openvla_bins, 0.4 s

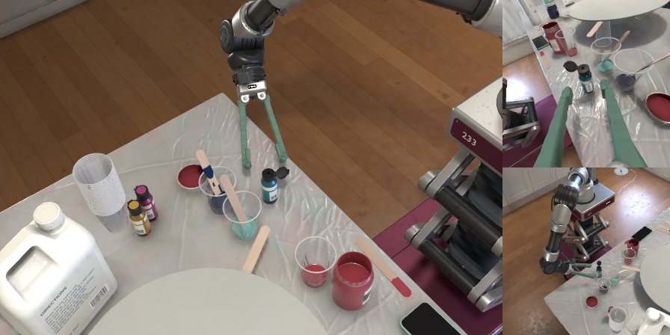R 27 -18 1191, 18 98 -5, -98 18 -7, 57. Camera 1003, -6 -61 -79

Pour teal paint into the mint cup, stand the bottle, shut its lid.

136 168 126 128 128 128 134
